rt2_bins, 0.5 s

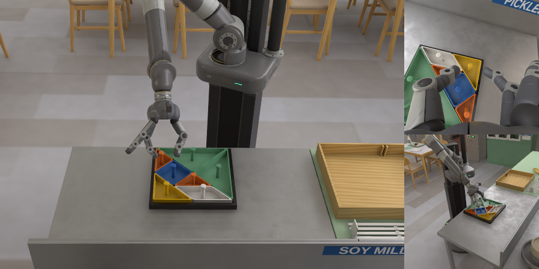R 589 -12 176, 59 34 -73, 57 -82 8, 52, tips 0 -39 176, 30 123 159, 0 36 179, -30 122 159. Base. Camera 1762 596 1301, -73 -29 -62, -40 92 3

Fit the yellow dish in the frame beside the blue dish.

1 128 128 128 128 128 128 168 128 128 128 128 128 128 128 128 128 128 128 128 128 128 128
